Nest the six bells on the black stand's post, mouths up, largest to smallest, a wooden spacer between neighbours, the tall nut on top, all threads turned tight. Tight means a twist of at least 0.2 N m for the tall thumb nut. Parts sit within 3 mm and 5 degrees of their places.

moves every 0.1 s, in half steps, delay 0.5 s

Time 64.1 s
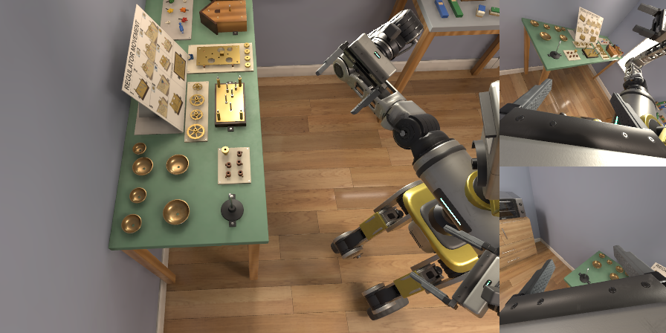C562 R547652375426530439432459562110e577698442 L591679292445547569561467572110e631704203

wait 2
R496502501500500498500
R490506500497500495500
R484510499494500493500
R478516501494500491500e490516492
R473520499493500487500e483520489
R469524496492500483500e483520489
R463530491490498482500e483524485
R460536486490498480500e478528480
R457542480491498477500e475532479
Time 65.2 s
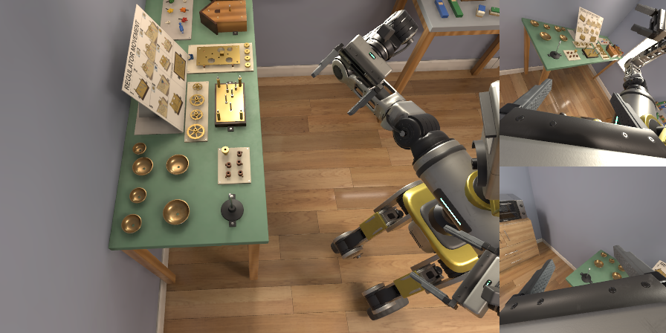C562 R545653375428531438431464563110e577700442 L591679292445547569561467572110e631704203

R458546474491496475500e472530473
R458550466493494475500e469530470
R458552456495494475500e464528463
R460556445496492472500e463528459
R466560434499490474500e464526456
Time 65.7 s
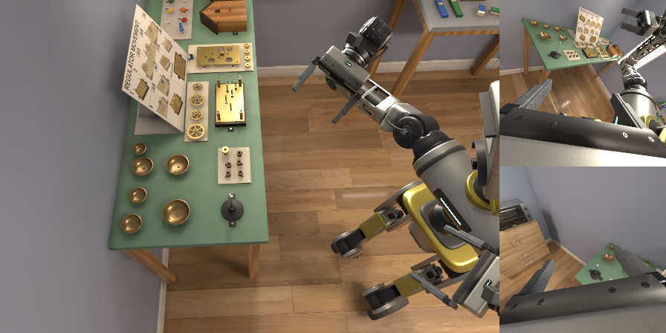C562 R535662373435538434425482564110e572706438 L591679292445547569561467572110e631704203

R472562424501488475500e464524452
R479562417505488474500e461520449
R488562411507488476500e460514443
R497562407510486480500e461510439
R506560403513484483500
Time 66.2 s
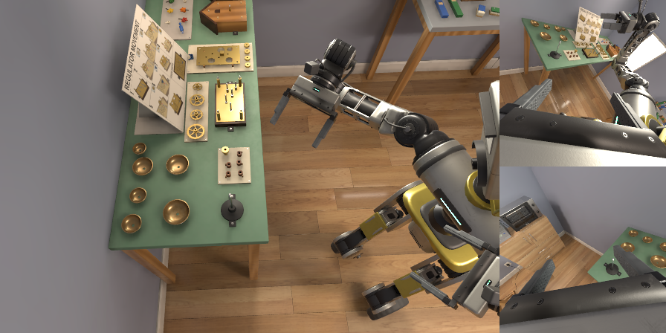C562 R523676360451549428420505559110e563714429 L591679292445547569561467572110e631704203

R515558403516484487500
R521556406518486488500
R527554411521486492500e471492441
R532554416522486496500e474484444
R533550424520488498500e478488445
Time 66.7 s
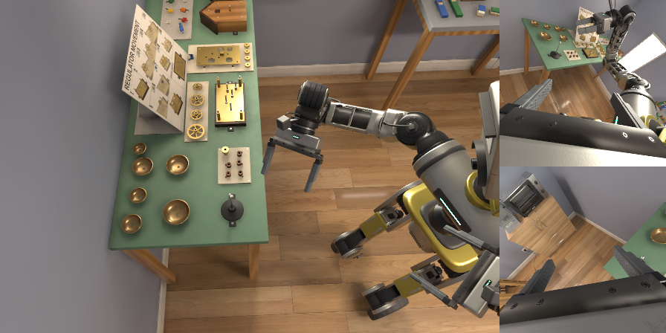C562 R520694336472563427415520550110e552719414 L591679292445547569561467572110e631704203

R535548432520488500500e482490444
R533546442521488502500e484482452
R531542451519490504500e487482456
R528536457518492507500e489484457
R525532464516492507500e492486463
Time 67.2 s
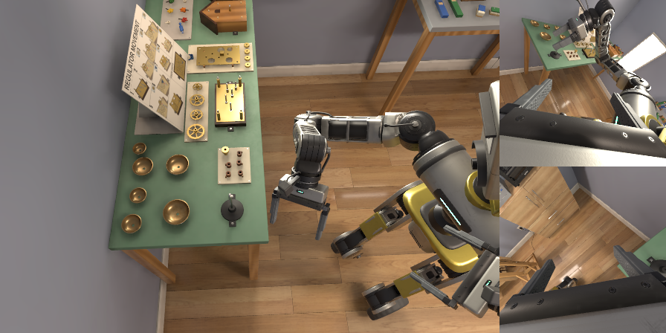C562 R527709311487578438411518541110e544718396 L591679292445547569561467572110e631704203

R521528473513494505500e495486466
R518524480513494505500e495488476
R513520485509496504500e496488482
R508514488507498503500
R505508493505498503500
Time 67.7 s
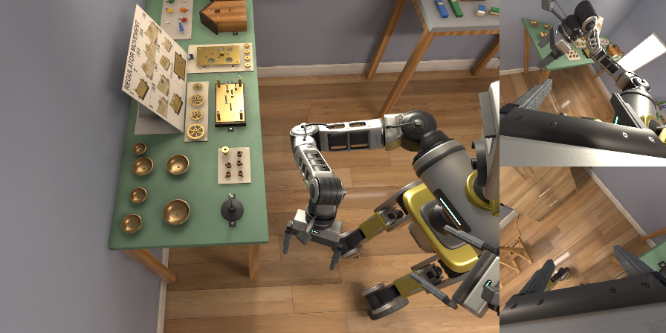C562 R535721296489588453407508535110e539714383 L591679292445547569561467572110e631704203

hold
hold
hold
B500500499
B500500495
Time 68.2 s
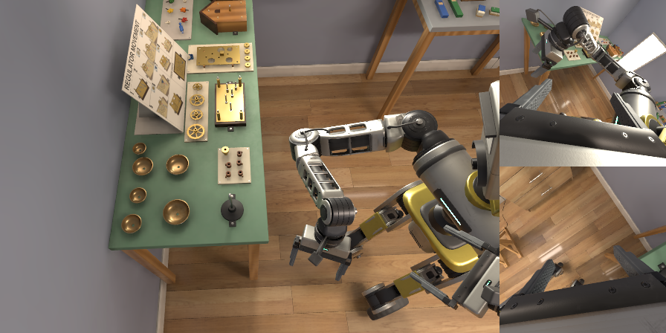C562 R539726291487591461405500532110e538711376 L591679292445547569561467572110e631704203

B500500488
B500500479
B500500471
R500500502 B500500464
B500500457
B500500450
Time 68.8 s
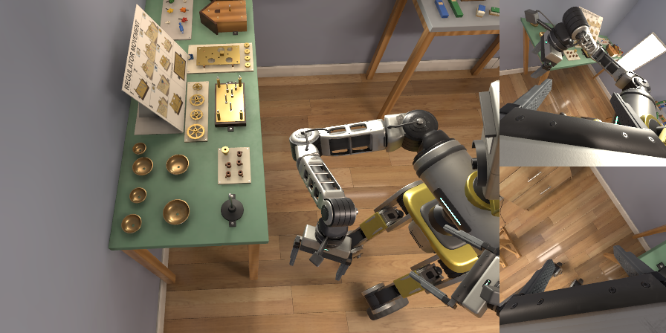C562 R539726292487591462405500533110e538710376 L591679292446547570562467571110e630704203

R498500501 B500500444
L499500503 B500500439
R501500502 B500500434
R501500502 B500500429
B500500426
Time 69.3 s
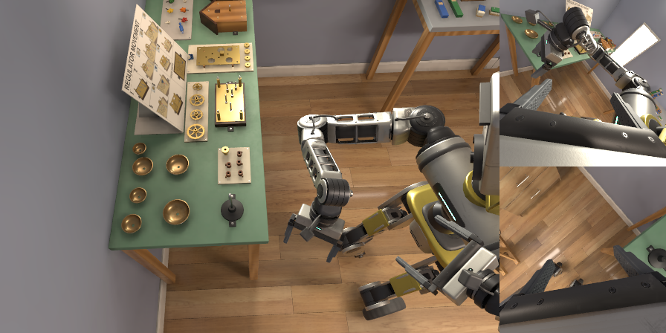C562 R535726307482591464411500545110e545710388 L586679300456547576571467562110e615704206

B500500423
B500500421
B500500419
B500500419
R500500500500502500500 B500500419
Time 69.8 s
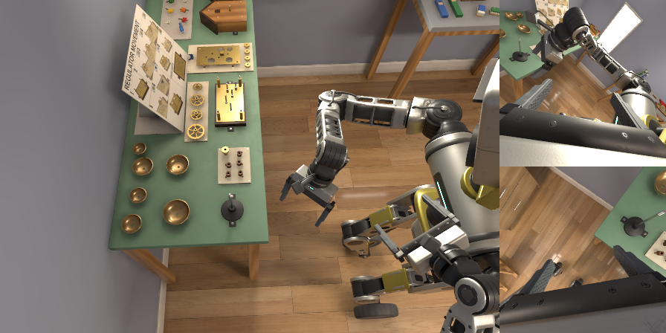C562 R532726332474591469423500564110e562710411 L581679313474547584583467545110e586704217

B500500420
R500500500500500500500 B500500422
B500500424
B500500428
B500500432
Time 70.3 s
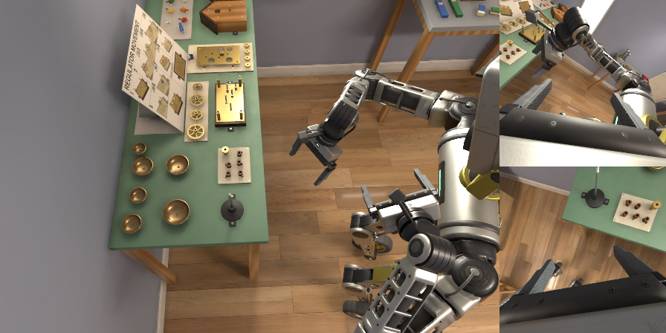C562 R540726369465591479449500586110e591710432 L579679335503547588593467514110e554704239

B500500436
B500500441
B500500448
B500500455
R498500498 B500500461
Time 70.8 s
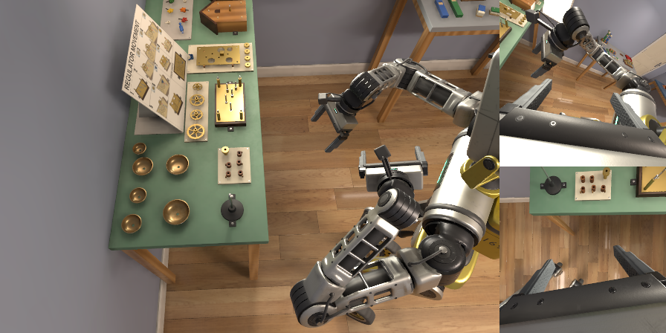C562 R556726397460591490476500597110e623710443 L584679354529547583593467487110e532704270

L498500498 B500500468
B500500476
B500500483
B500500491
B502500498
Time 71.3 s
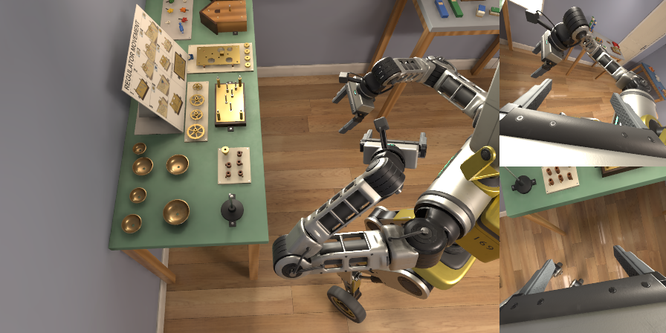C562 R571726414459591499496500600110e648711444 L590679365545547576589467468110e521704295

B507500501
R498500500 B515500500
B524500500
B532500500
B539500500
